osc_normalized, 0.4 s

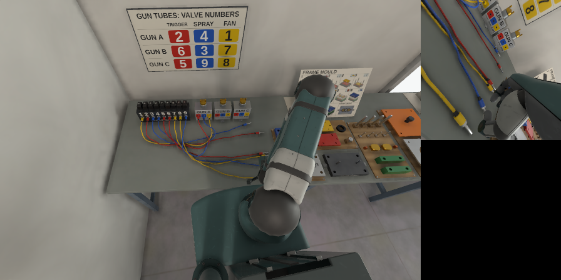R 308 -185 54, -7 -34 -94, 98 -18 -1, 12, tips 17 28 107, 17 66 108, 6 43 74. Base. Head -10 59. Camera 7 160 948, 51 -9 -86, -17 -98 0

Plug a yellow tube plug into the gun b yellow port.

[-0.034, -0.012, -0.018, -0.002, -0.017, -0.040, 0.76, 0.000, 0.000, 0.000, 0.000, 0.000, 0.000, 0.000, 0.000, 0.000, 0.000, 0.000, 0.000, 0.000, 0.000]
